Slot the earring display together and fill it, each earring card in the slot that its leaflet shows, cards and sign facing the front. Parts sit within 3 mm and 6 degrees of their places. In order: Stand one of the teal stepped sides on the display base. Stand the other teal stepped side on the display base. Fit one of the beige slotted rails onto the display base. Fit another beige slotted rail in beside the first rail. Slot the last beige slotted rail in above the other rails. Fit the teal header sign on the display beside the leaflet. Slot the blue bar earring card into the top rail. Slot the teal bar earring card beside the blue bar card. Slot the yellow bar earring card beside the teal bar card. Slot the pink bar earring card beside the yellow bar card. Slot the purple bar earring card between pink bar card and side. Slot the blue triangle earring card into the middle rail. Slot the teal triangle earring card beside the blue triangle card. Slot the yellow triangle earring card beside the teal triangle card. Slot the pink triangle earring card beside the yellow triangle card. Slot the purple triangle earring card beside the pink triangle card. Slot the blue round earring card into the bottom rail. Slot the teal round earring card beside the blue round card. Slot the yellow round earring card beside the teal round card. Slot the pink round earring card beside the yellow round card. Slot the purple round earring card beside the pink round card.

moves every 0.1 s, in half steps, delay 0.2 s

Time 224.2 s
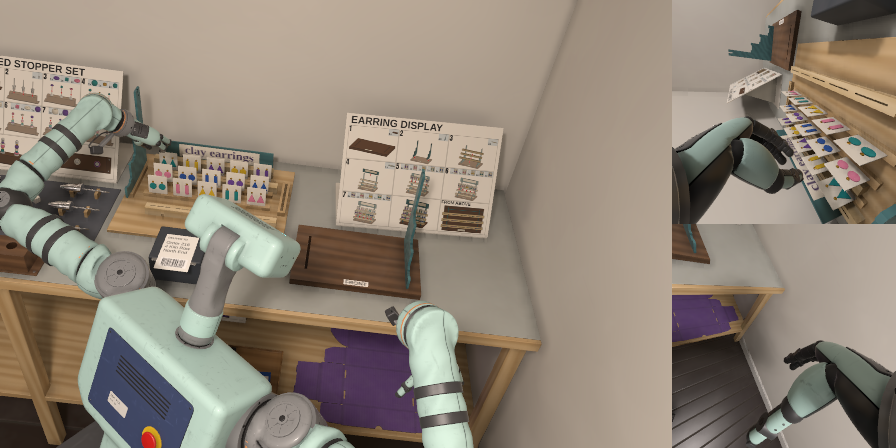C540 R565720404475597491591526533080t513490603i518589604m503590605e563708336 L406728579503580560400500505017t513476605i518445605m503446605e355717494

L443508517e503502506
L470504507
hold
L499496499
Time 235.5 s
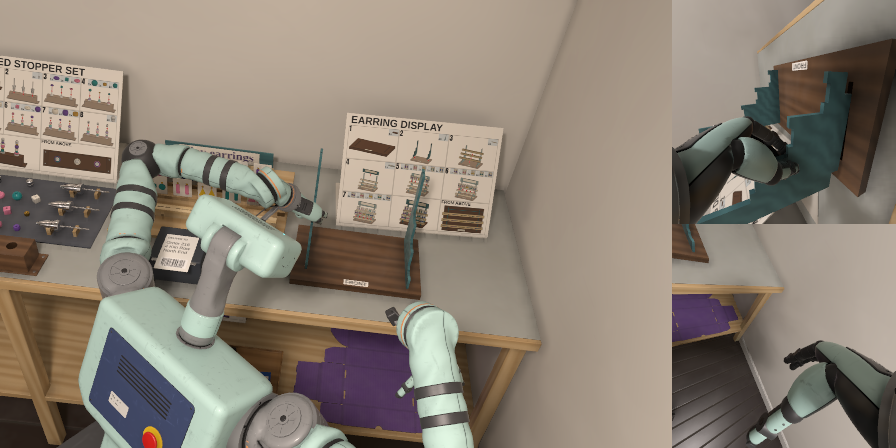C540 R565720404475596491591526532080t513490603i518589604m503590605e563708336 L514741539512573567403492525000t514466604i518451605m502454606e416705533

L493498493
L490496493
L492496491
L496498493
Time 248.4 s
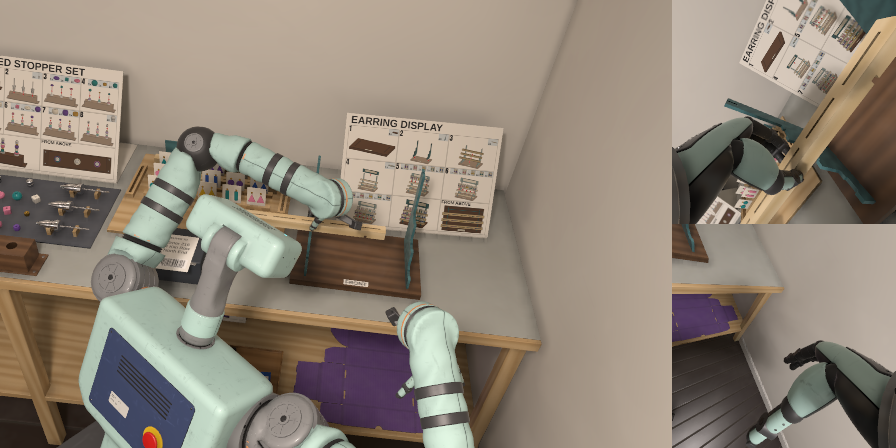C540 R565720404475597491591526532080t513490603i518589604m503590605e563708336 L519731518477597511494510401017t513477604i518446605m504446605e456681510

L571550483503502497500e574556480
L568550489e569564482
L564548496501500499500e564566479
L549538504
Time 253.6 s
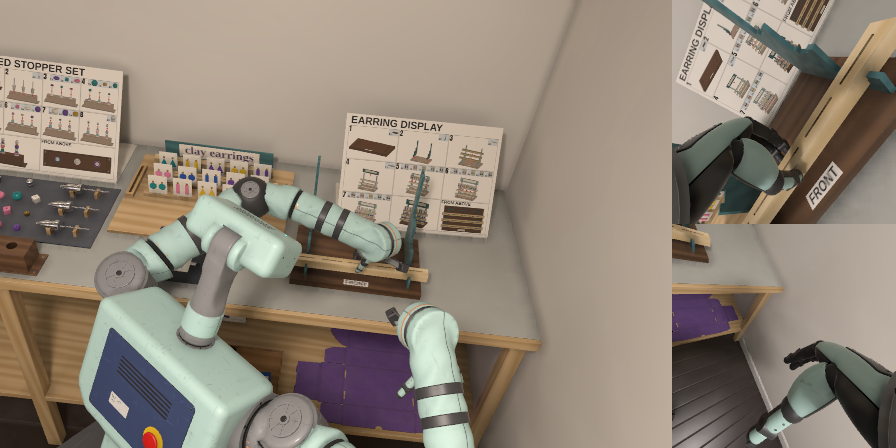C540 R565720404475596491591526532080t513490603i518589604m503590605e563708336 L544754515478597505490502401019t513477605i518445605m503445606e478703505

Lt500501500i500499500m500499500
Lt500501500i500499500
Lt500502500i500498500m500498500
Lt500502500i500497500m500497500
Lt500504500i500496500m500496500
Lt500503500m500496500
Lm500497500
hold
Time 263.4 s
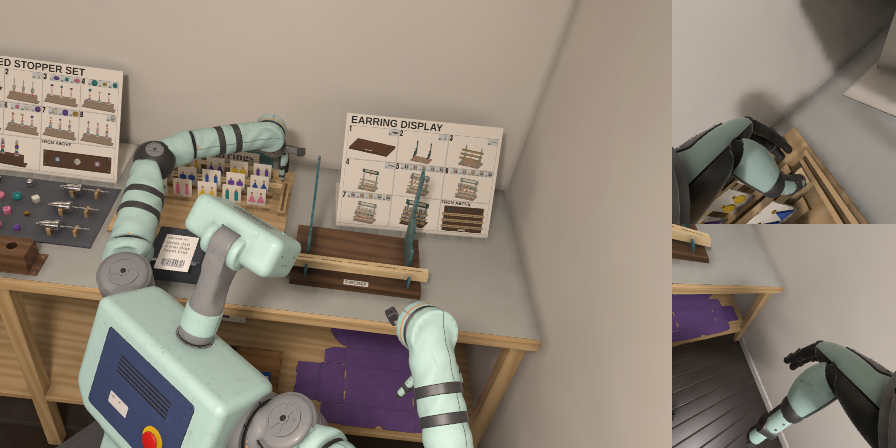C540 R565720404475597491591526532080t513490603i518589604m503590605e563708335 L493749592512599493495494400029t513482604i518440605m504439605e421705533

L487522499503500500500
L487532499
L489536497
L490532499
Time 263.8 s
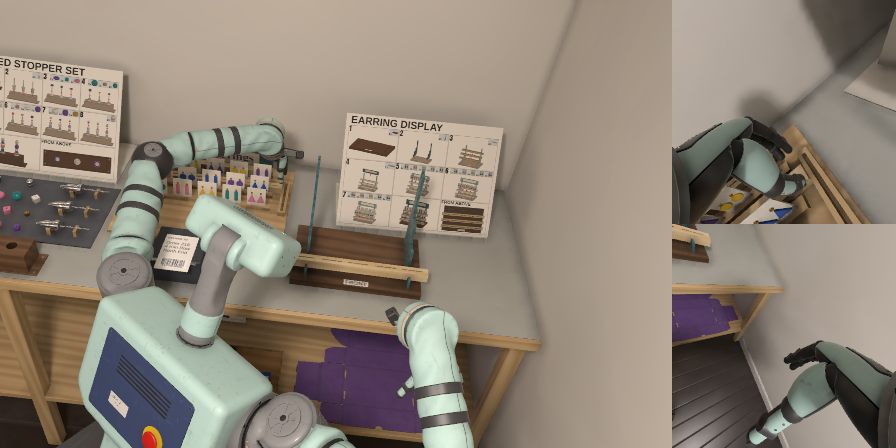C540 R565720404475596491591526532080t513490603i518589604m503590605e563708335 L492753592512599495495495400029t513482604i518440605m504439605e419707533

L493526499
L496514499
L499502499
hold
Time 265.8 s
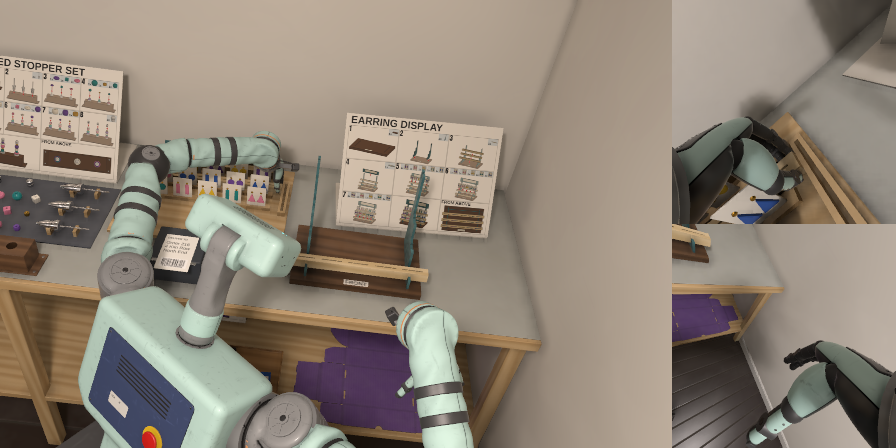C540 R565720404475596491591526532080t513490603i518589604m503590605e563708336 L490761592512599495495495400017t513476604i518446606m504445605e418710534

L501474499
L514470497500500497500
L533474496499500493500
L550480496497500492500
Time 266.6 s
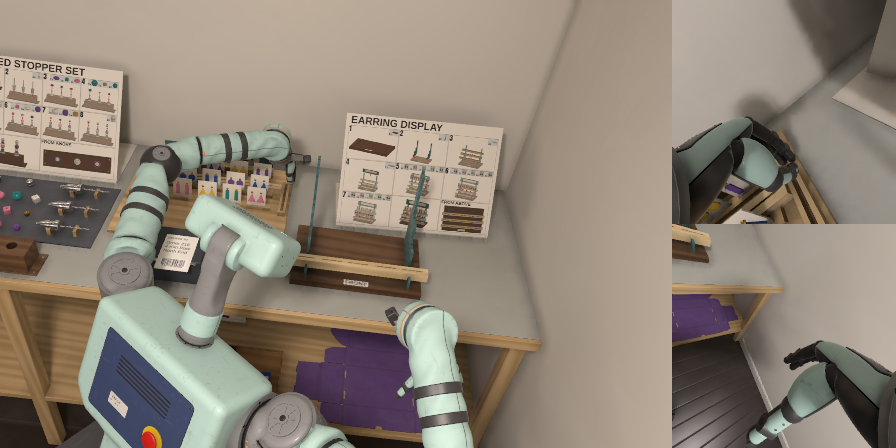C540 R565720404475596491591526532080t513490603i518589604m503590605e563708336 L503755592519598493494494400002t514467602i517454604m504448604e429710534

L566494496499500487500t499503503m500503501e566510490
L566494496499500487500t499501502i500502501m500504501
L544494496500500492500t500496500i500504500m500505500
L514496497t500494500m500506500
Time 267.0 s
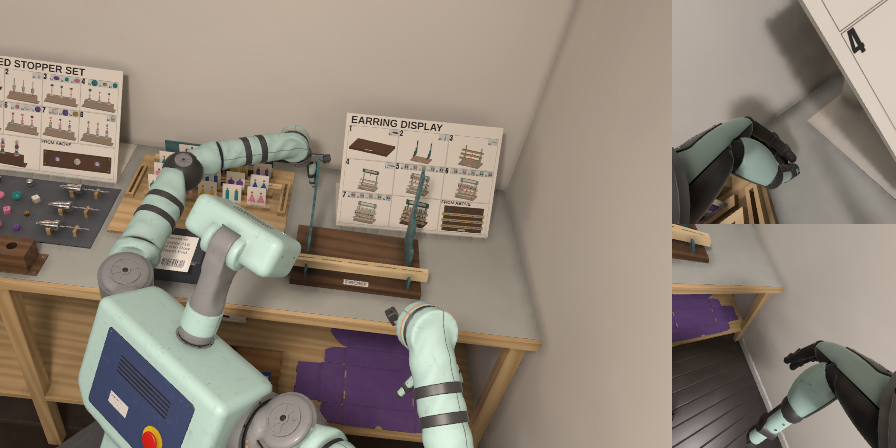C540 R565720404475597491591526532080t513490603i518589604m503590605e563708336 L518754591528596490493492401004t513469605i517454606m504451605e442712532

Lt500497500m500502500
Lt500495498i500505498m500502499
Lt501490496i499508497m500503498
Lt501491497i499507498
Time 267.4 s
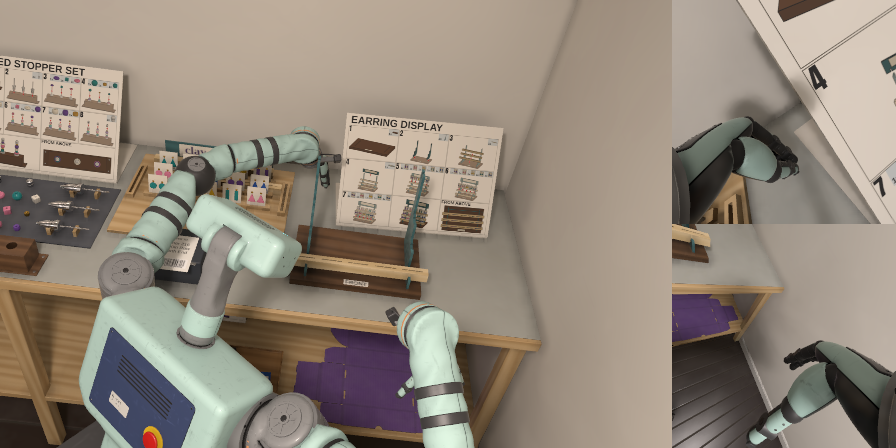C540 R565720404475597491591526532080t513490603i518589604m503590605e563708336 L523754591530595490493492401000t513466605i518457606m504456606e444712532

L489490497501500501500t501495498i500504498m500500499
L472474497501500504500t501504500i501495501m500493501
L448466498503500511500t501515500i501484500m500485501
L424466500504500518500t501517500i500481501m500485501
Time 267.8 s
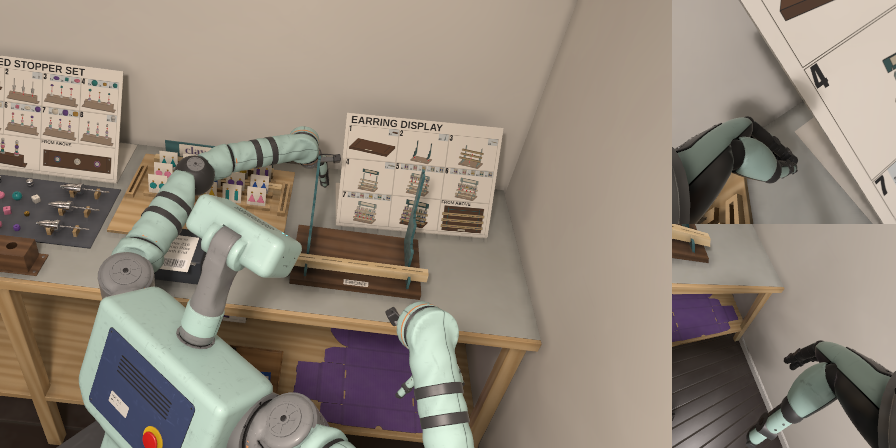C540 R566720404475596491591526532080t513490603i518589604m503590605e563708336 L521752591529595491493493400000t512465604i518459605m504457604e441710532

L409474500506500523500t500513500i500484500m500489500
L404486500504500524500i500493499
L415500500503498520500t500502500
L436514498503498514500
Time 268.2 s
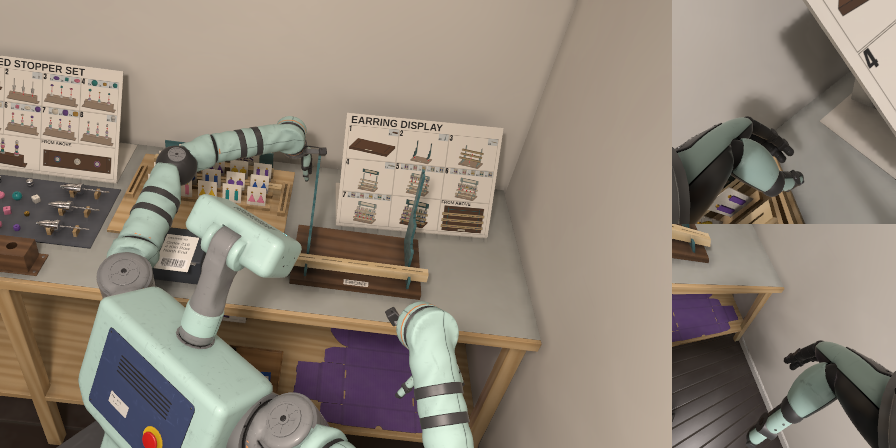C540 R565720404475596491591526532080t513490603i518589604m503590605e563708336 L504747591516599495494496400027t512481604i518440606m503441605e428706533

L462514499500500508500
L484506499
hold
hold
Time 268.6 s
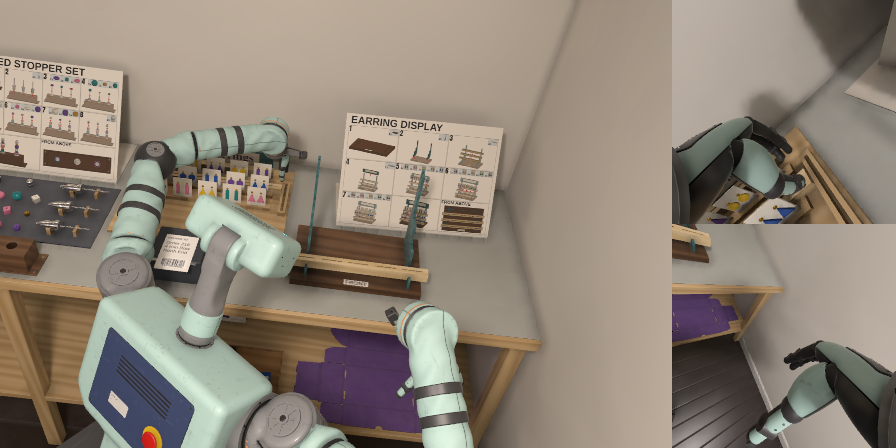C540 R565720404475596491591526532080t513490603i518589604m503590605e563708336 L492749592507600496495497400029t513482604i518440605m503439605e422706533

hold
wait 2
L494498500
hold
hold
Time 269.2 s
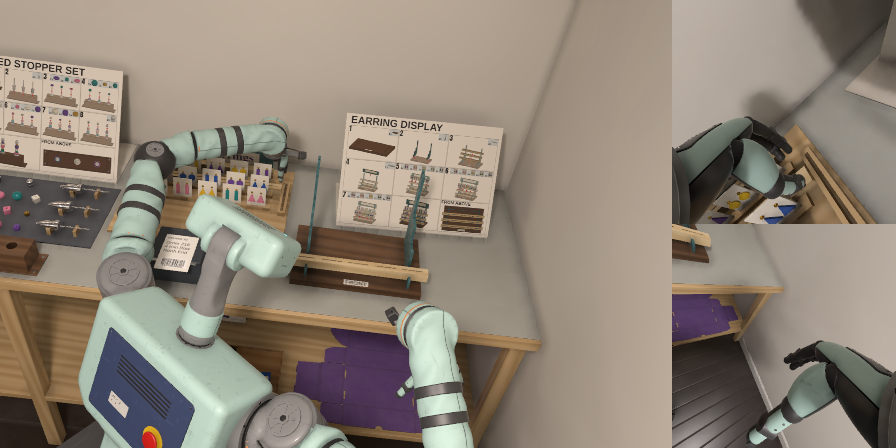C540 R565720404475596491591526532080t513490603i518589604m503590605e563708336 L492750592507600496495496400029t513482604i518440605m503439605e421706533

hold
L494510497500500503500
L493524496500502503500
L493532496499502501500
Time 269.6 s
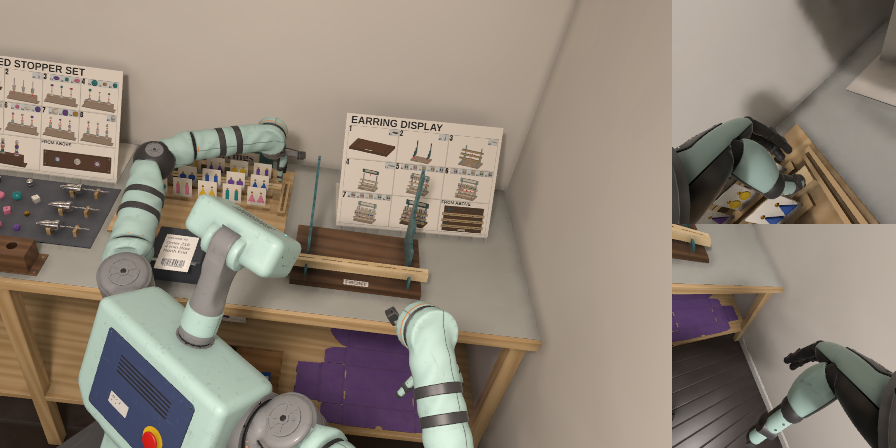C540 R565720404475596491591526532080t513490603i518589604m503590605e563708336 L492750592507600496495496400029t513482604i518440605m503439605e421706533

L492534497
L493530499e507508504
L496524499
L497512497
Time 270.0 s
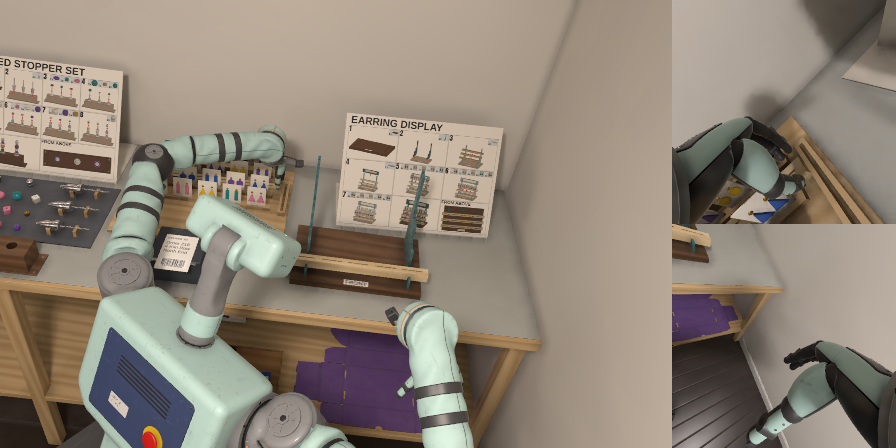C540 R565720404475596491591526532080t513490603i518589604m503590605e563708336 L490759591505600495495495400029t513482604i518440605m503439605e420708534

hold
hold
Lt500497500i500502500m500503500
Lt500495500i500505500m500505500
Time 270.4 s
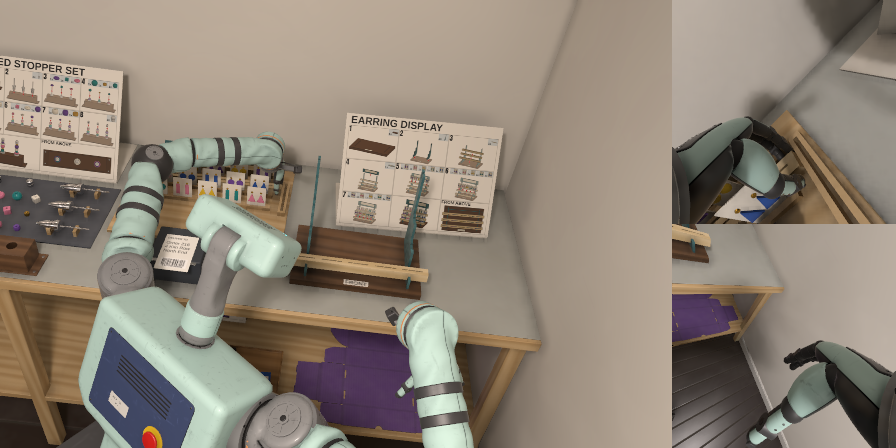C540 R565720404475596491591526532080t513490603i518589604m503590605e563708336 L490761591505600495494495400028t513481604i518440605m503440605e420709534

Lt500495500m500505500
Lt500496500i500505500m500505500
Lt500496500i500505500m500505500
Lt500499500i500501500m500501500
Lt501494498i499503499m500501499
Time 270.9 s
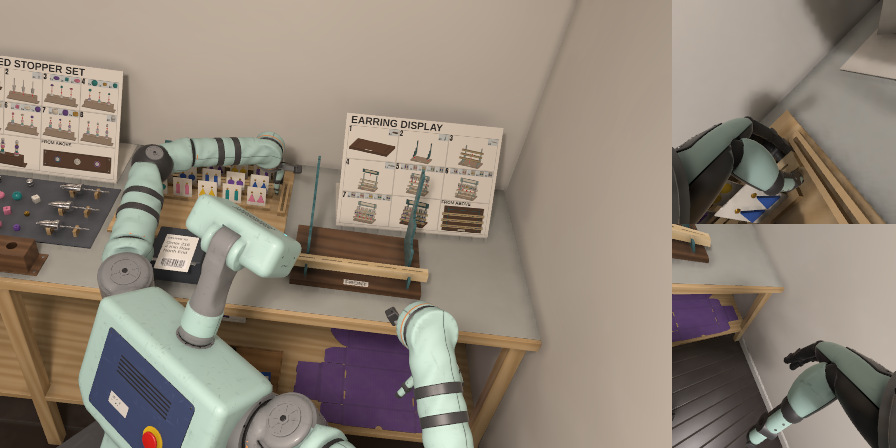C540 R565720404475596491591526532080t513490603i518589604m503590605e563708336 L490761591505600495494495400020t513477604i518445605m503445605e420709534

Lt501488496i499506497m500503498
Lt501487496i499508497
Lt501487497i500509498m500505499
L499494499t501488497
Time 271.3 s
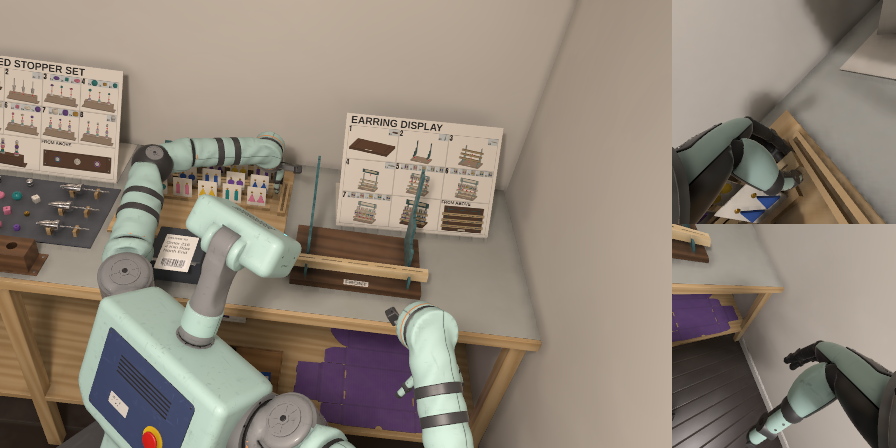C540 R565720404475596491591526532080t513490603i518589604m503590605e563708336 L490761591505600495494495400017t513476604i517446605m503445605e420709534

L497484500m500505498
L497476500
L497472500
L496472499
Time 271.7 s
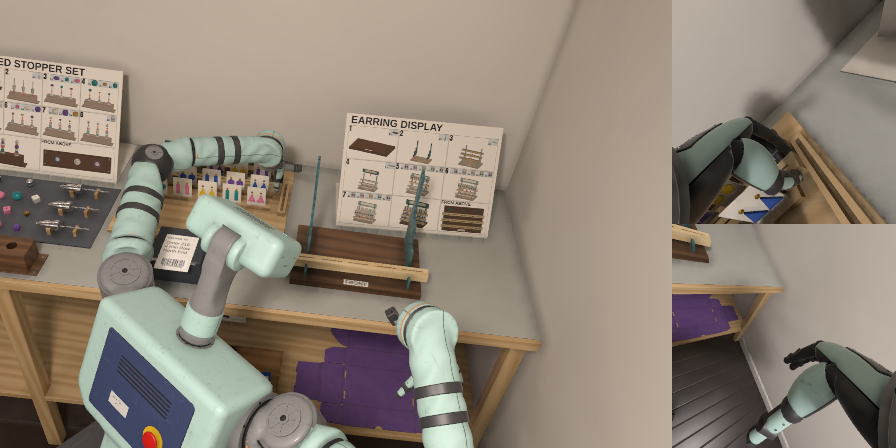C540 R565720404475596491591526532080t513490603i518589604m503590605e563708336 L490758592505600495494495400017t513476604i518446606m503446605e420708534

L497482497
L499492499
hold
hold
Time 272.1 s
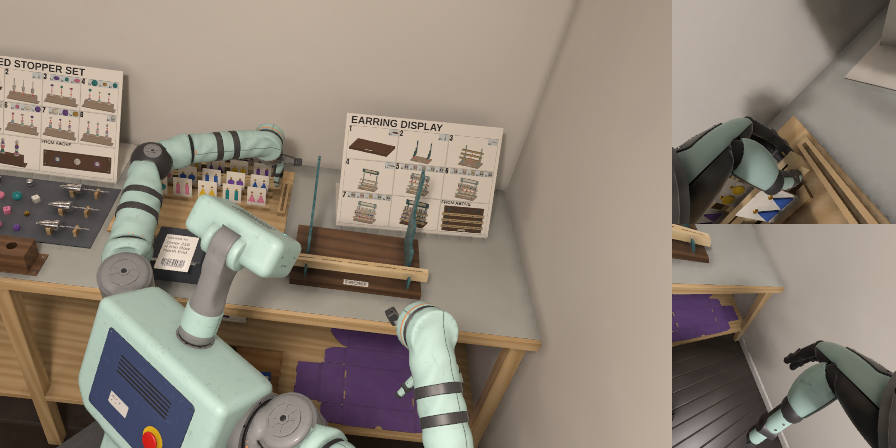C540 R565720404475596491591526532080t513490603i518589604m503590605e563708336 L490755592505600495494495400017t513476604i518446605m503446605e420707533

L520496497500500497500
L542494497499500493500
L557494497497500489500
L562496497497500486500
L564496496497500486500
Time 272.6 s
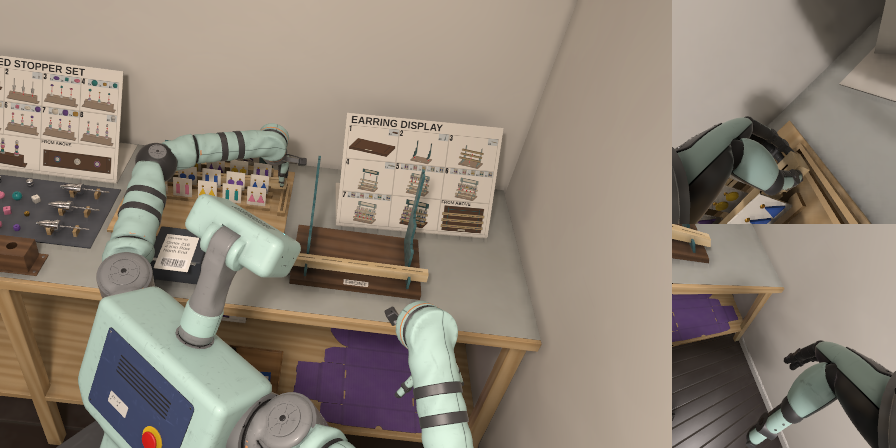C540 R565720404475597491591526532080t513490603i518589604m503590605e563708336 L496754592509599494494495400017t513476604i518446606m503446605e426708534

L565494497499500484500
L565492497499500484500
L564494496497500486500
L564496496497500486500
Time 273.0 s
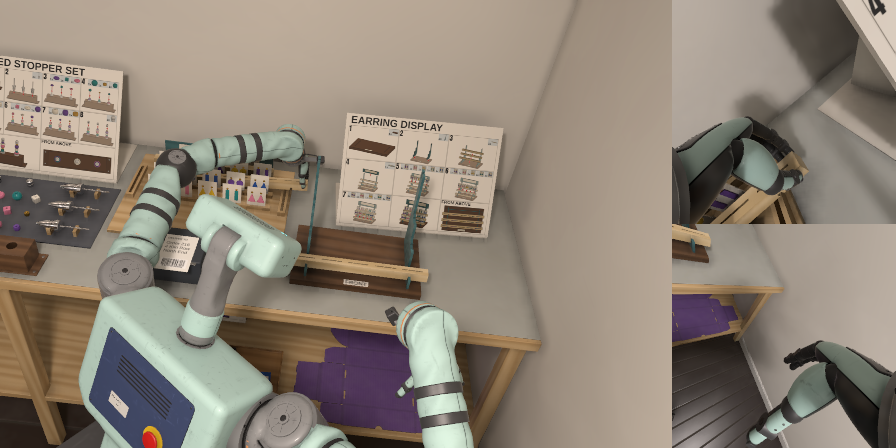C540 R565720404475597491591526532080t513490603i518589604m503590605e563708336 L511754591519598492494493400017t513476604i518446606m503446605e438711533

L559496497499500484500
L548498497499500487500
L533502499500500492500
L514502497
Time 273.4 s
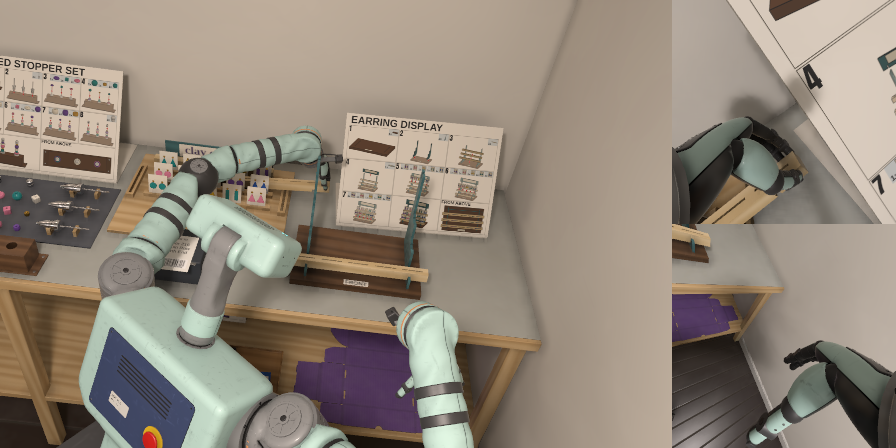C540 R565720404475597491591526532080t513490603i518589604m503590605e563708336 L526754591529595489493491401017t513476604i518446606m503446605e449714530

L503500497500498497500
hold
L496496499501500499500
hold
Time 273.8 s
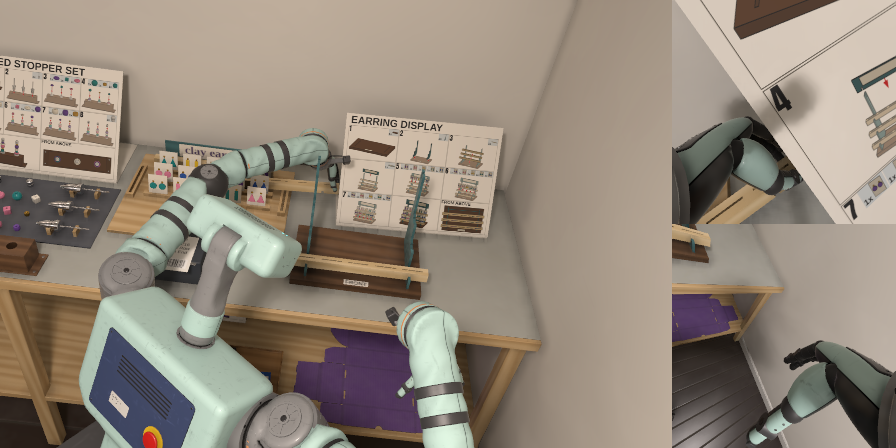C540 R565720404475597491591526532080t513490603i518589604m503590605e563708336 L530755591532594489493490401017t513476604i518446606m503446605e452715529

hold
L497498497
hold
L496498496t500487496i499508497m501503499
L496498496
hold
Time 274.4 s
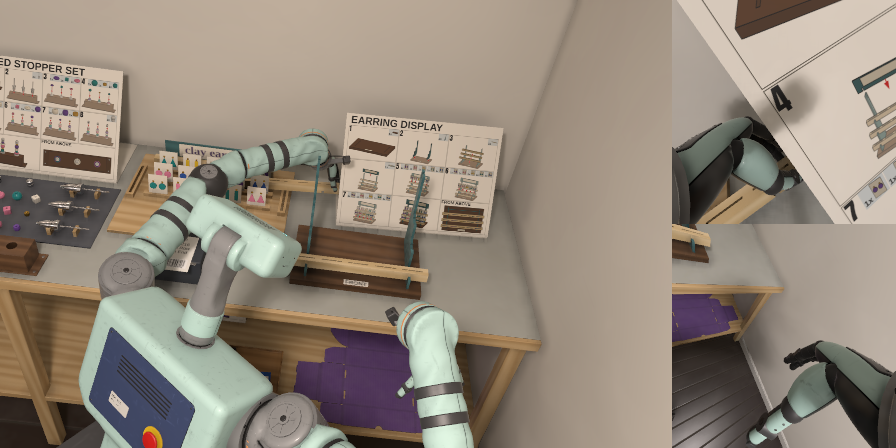C540 R565720404475596491591526532080t513490603i518589604m503590605e563708336 L529755591532594489493491401017t513476604i518446605m503446605e451715530

hold
Lt500494499i500504499m500502500
Lt501500500i501500500m499500500
Lt500501500i500499500m500499500
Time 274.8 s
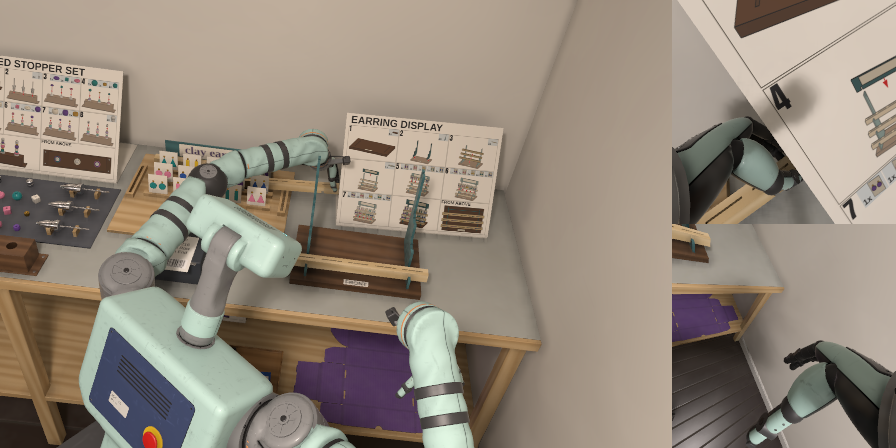C540 R565720404475596491591526532080t513490603i518589604m503590605e563708336 L530755591532594489493491401017t512476604i517446605m504445605e451715530

Lt500501500i500498500m500498500
Lt500502500i499498500m500498500
Lt500502500i500497500m500497500
Lt500503500i500497500m500497500
Li500496500
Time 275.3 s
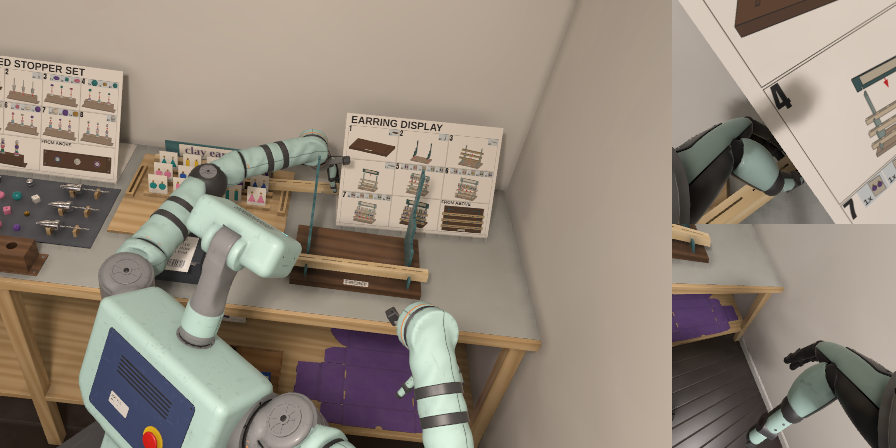C540 R565720404475596491591526532080t513490603i518589604m503590605e563708336 L529755591532594489493491401022t512479604i517444605m504443605e451715530

Lt500502500m500498500
hold
hold
hold
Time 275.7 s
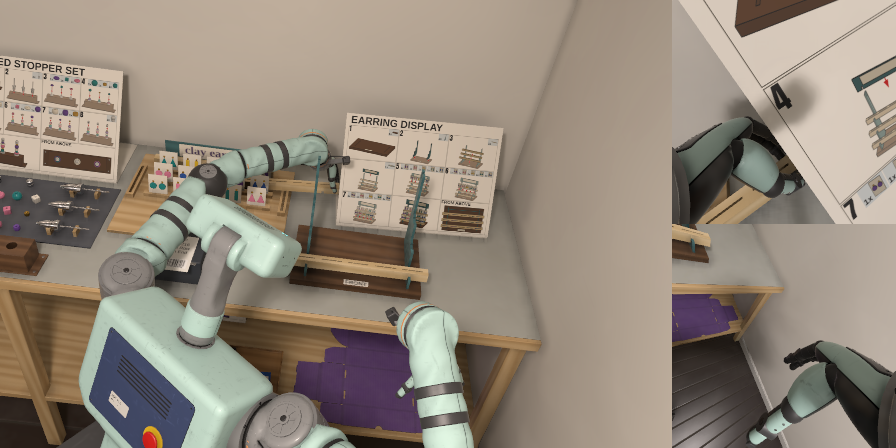C540 R565720404475596491591526532080t513490603i518589604m503590605e563708336 L529755591532594489493491401029t512481604i517439605m504440605e451715530

L484480499
L470464499
L459458499501500504500e479472504
L449460500504500513500
L435470500507500521500
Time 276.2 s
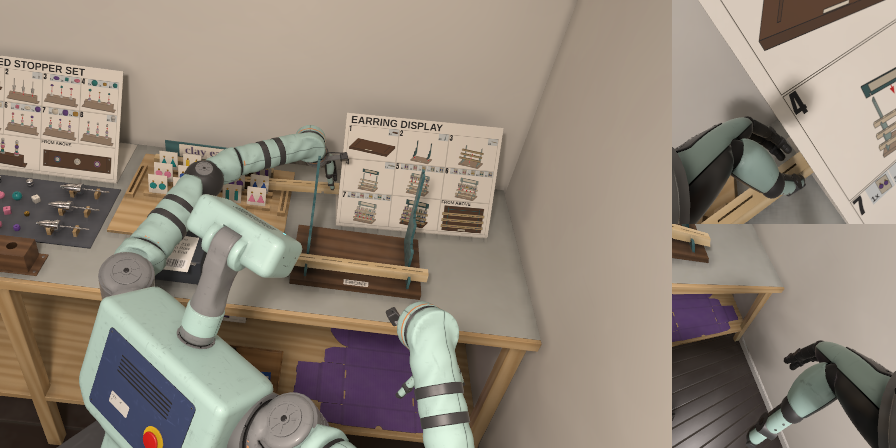C540 R565720404475596491591526532080t513490603i518589604m503590605e563708336 L526750591532594490493491401029t512482604i517439605m504440605e446711531

L425486501510500530500
L421496503510500533500
L419504501508500534500
L419510501510500535500
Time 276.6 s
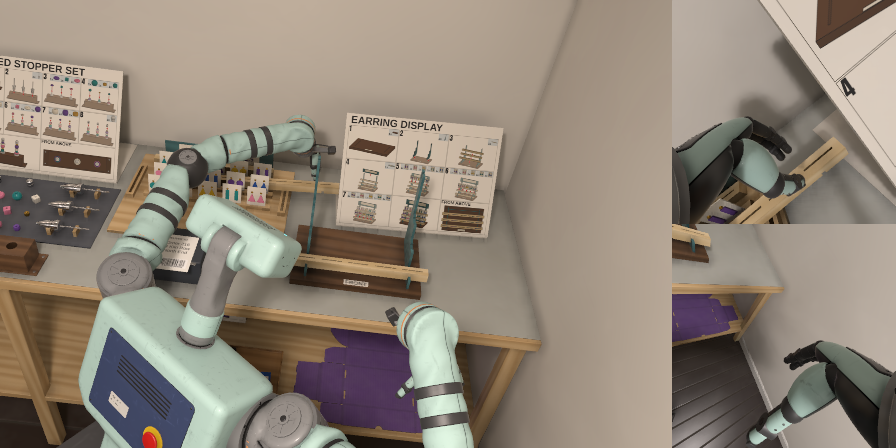C540 R565720404475596491591526532080t513490603i518589604m503590605e563708336 L511746592515599496494497400029t512482604i517439605m504440605e436706532

L425518501510500533500
L442524501506500523500
L459522501503500514500
L477514500
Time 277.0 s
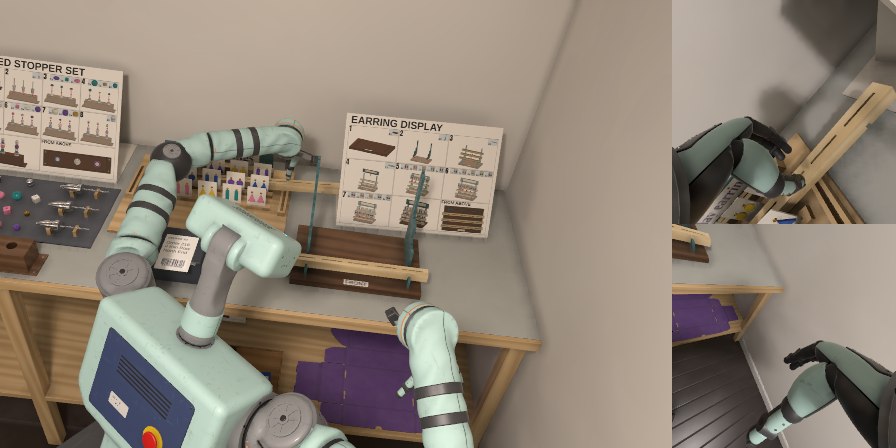C540 R565720404475596491591526532080t513490603i518589604m503590605e563708336 L494749592491600503494503400029t512482604i517439605m504440605e428705532

L493502499500500503500
hold
hold
hold
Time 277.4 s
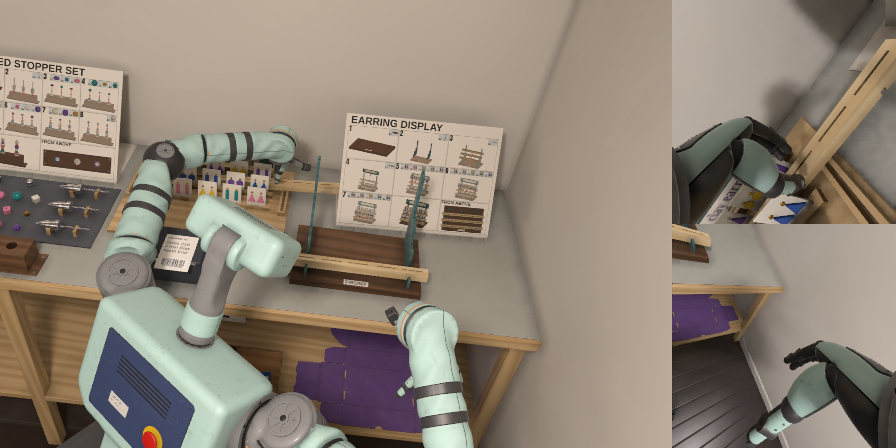C540 R565720404475596491591526532080t513490603i518589604m503590605e563708336 L490752593487599504494503400029t512482604i517439605m504440605e427705533

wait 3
L499496499
hold
hold
L499508499
L500520500
L500522500
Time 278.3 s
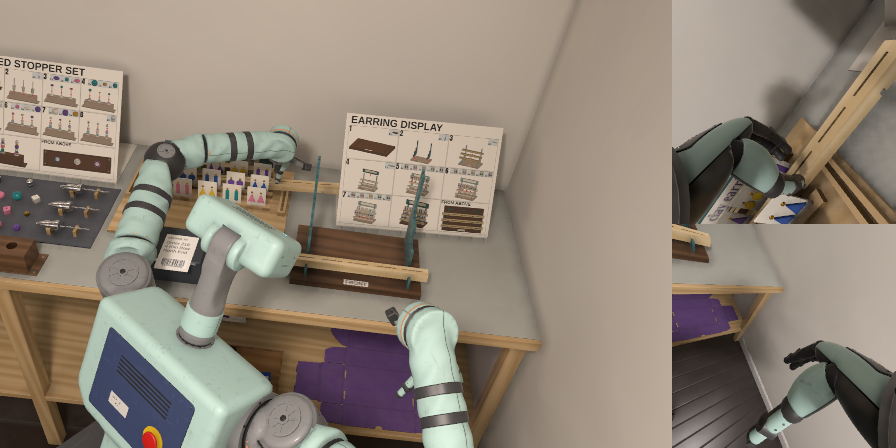C540 R565720404475596491591526532080t513490603i518589604m503590605e563708336 L490752593487599504494503400029t512482604i517439605m504440605e427706533

L500520497
hold
L497500497
hold
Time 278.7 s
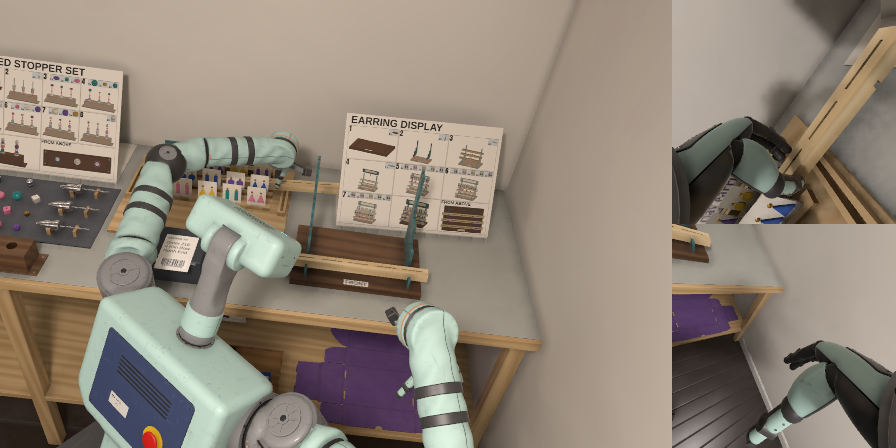C540 R565720404475596491591526532080t513490603i518589604m503590605e563708336 L490757593486599504494503400029t512482604i517439605m504440605e427707533

hold
Lt500497500i500503500m500502500
Lt500494500i500505500m500505500
Li500505500
Lt500495500i500505500m500505500
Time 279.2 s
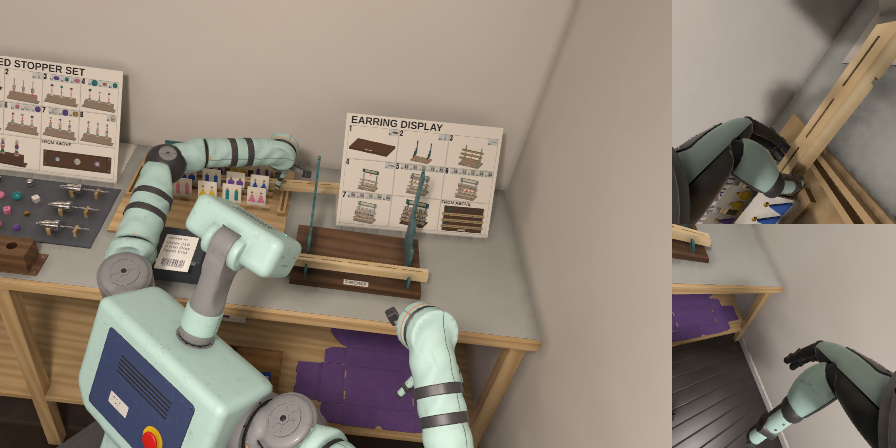C540 R565720404475596491591526532080t513490603i518589604m503590605e563708336 L490757593486599504494503400024t512479604i517442605m504442605e427707533

Lt500496500i500506500m500505500
Lt500498499i500502499m500500499
Lt501494498i500503498m500501499
Lt501489497i500505498m500502499
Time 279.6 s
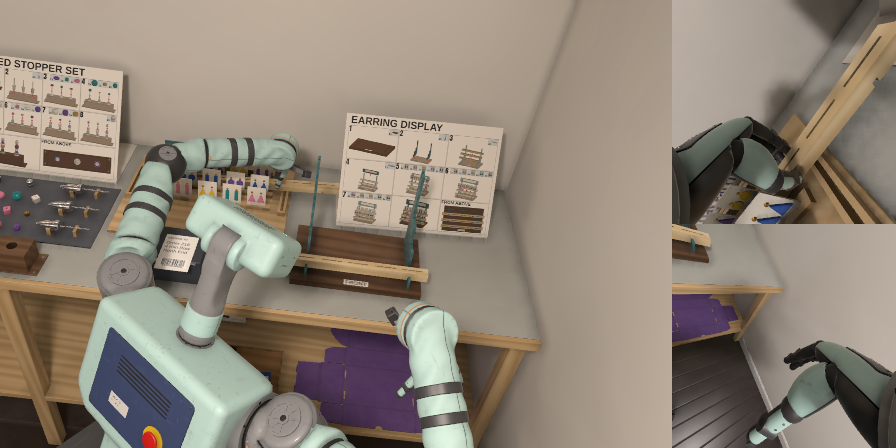C540 R565720404475596491591526532080t513490603i518589604m503590605e563708336 L490757593486599504494503400019t512477605i517445606m504445605e427707533

L499494499i500506498m500503499
L499480499i500507499
L499466499m500504499
L497458500
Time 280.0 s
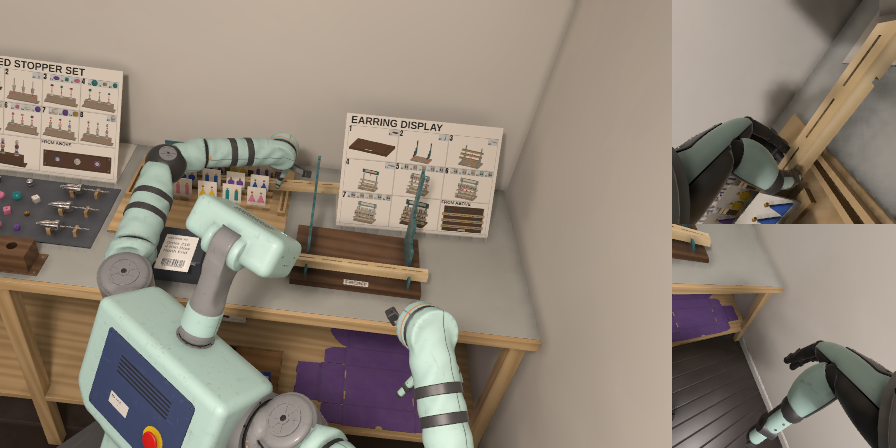C540 R565720404475596491591526532080t513490603i518589604m503590605e563708336 L490756593486599504494503400018t513475604i518445605m504444605e427707533

L499458499
L499472499e513488499
L499488499
hold
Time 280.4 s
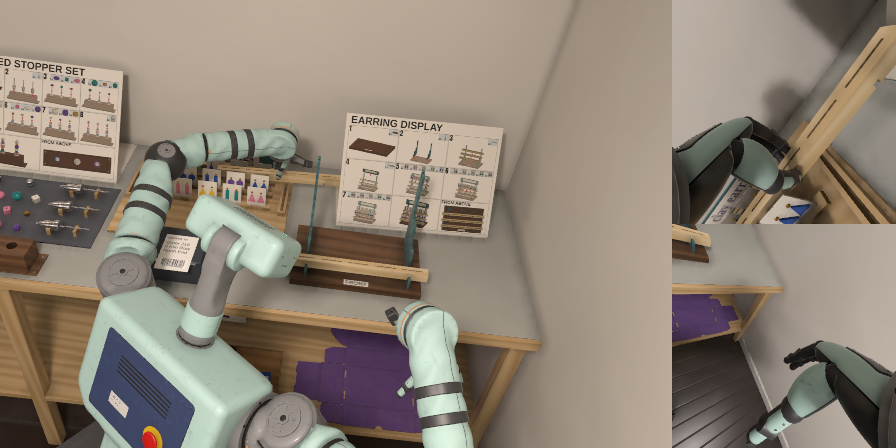C540 R565720404475596491591526532080t513490603i518589604m503590605e563708336 L490749593486599504494503400017t513475604i518445606m504445605e428704532

hold
L483480500
L470460501
L467450499
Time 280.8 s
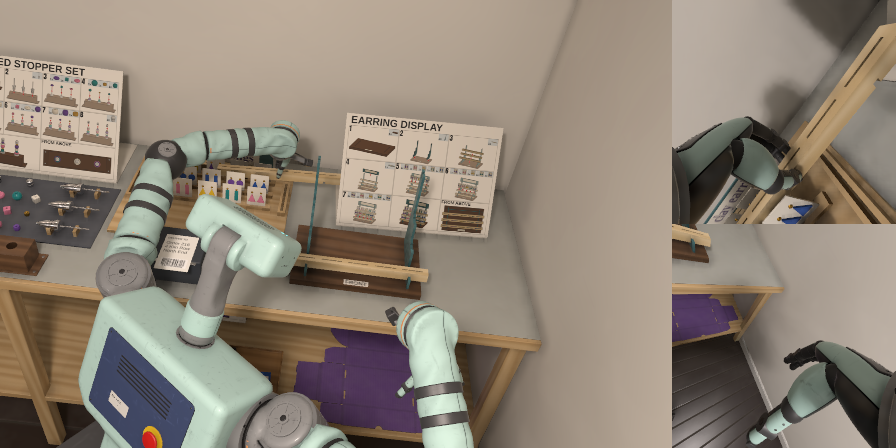C540 R565720404475596491591526532080t513490603i518589604m503590605e563708336 L489747593486599504494503400017t513475604i518445606m504445605e427703532

L470444496
L476440490
L483440486
L490440479
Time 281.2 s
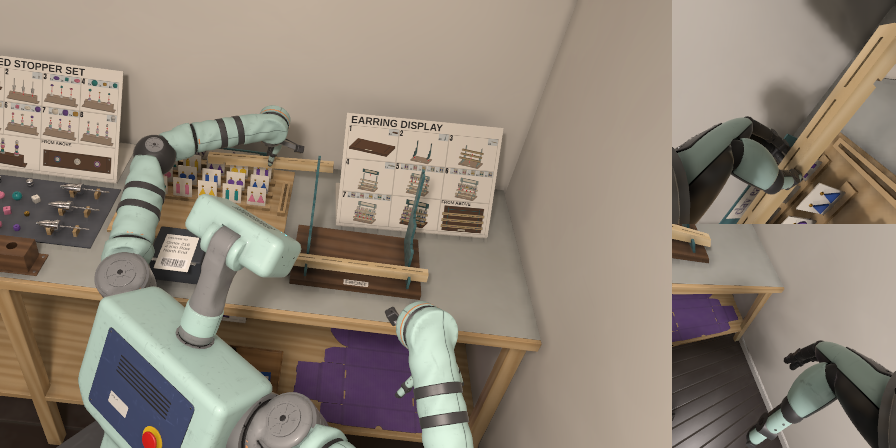C540 R565720404475596491591526532080t513490603i518589604m503590605e563708336 L483734592487599504494503400017t513475604i518445606m504445605e421699531

L496436476
L503428472501498501500
L510418465
L518410459501500501500e531462477
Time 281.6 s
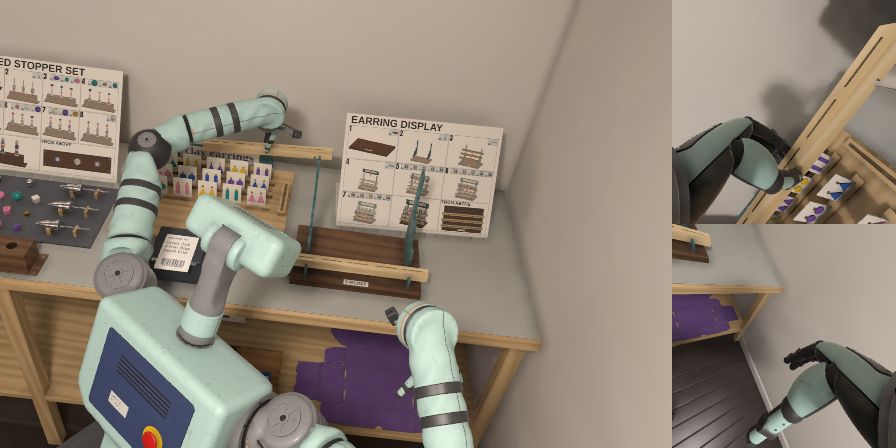C540 R565720404475596491591526532080t513490603i518589604m503590605e563708336 L483722588486599504494503400017t513475604i518445606m504445605e421694528

L526406452e541456473
L534408446504500501500e550458470
L543416444
L550426439504500501500
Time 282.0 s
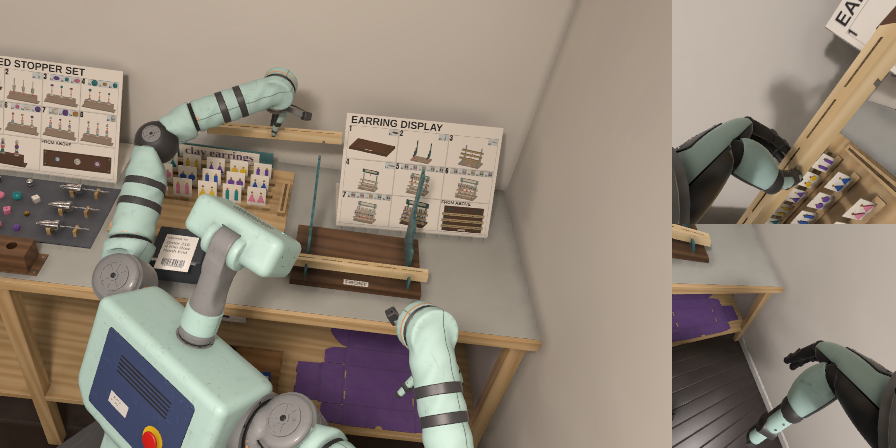C540 R565720404475596491591526532080t513490603i518589604m503590605e563708336 L490700576486599506494505400017t513475604i518445606m504445605e428684522

L557432435
L564444431504500501500
L568456429
L572472428504500501500
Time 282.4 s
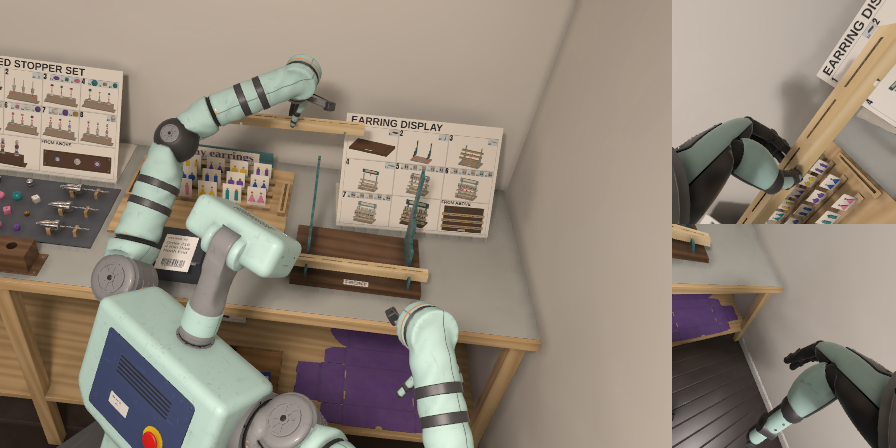C540 R565720404475597491591526532080t513490603i518589604m503590605e563708336 L502688564485598508494508400017t513475604i518445606m504445605e442677513

L575488428
L577506429503500500500
L574524432504500501500
L568542438
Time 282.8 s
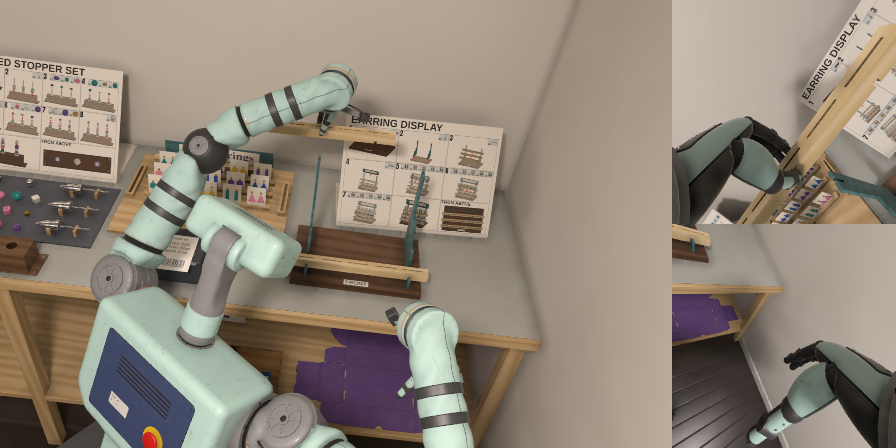C540 R566720404475596491591526532080t513490603i518589604m503590605e563708336 L519686548484598510494510401017t513475604i518445606m504445605e459676502

L564556442503500500500
L554570449503500500500
L547580456503500500500
L538588465503500500500
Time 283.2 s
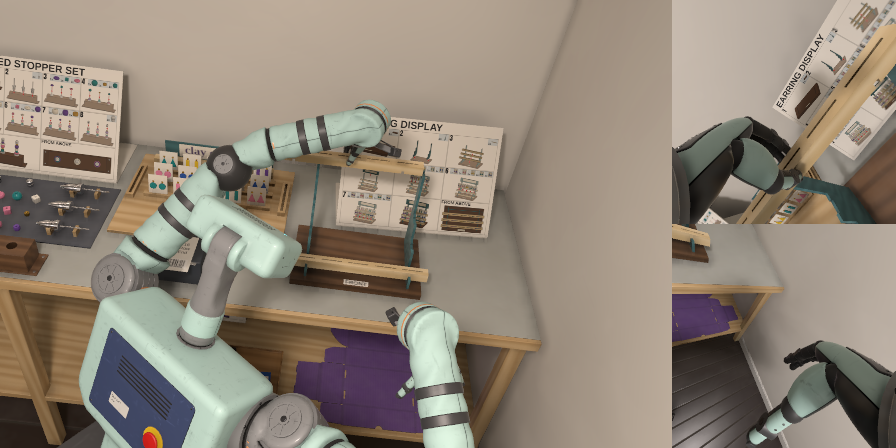C540 R566720404475596491591526532080t513490603i518589604m503590605e563708336 L534698536482598513494512401017t513475604i518445606m504445605e469680497

L530592470503500500500
L521584476503500500500
L514570483e518524501
L509556489500500500500
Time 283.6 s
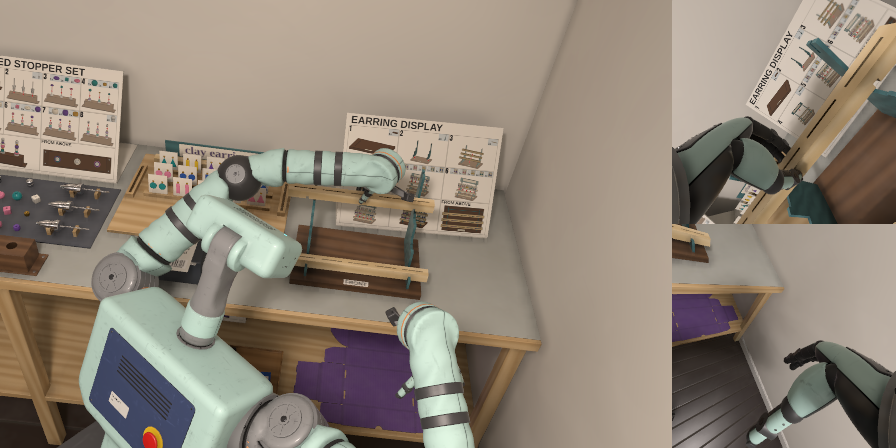C540 R566720404475596491591526532080t513490603i518589604m503590605e563708336 L542719529482597516495515401017t513475604i518445606m504445605e473686498

L503546492
L501542493
L501540496500500500500
L501536496
